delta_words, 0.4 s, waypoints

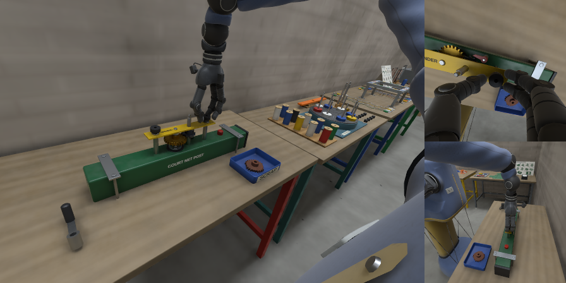R 11 289 668, 0 100 0, 65 0 76, 34, tips 0 -29 177, 15 28 178, -15 28 178. Camera 472, 6 51 86, 99 -11 0

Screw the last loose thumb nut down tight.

R right 1 near 1 ccw 29 close 14t500508499i500493499m500495500
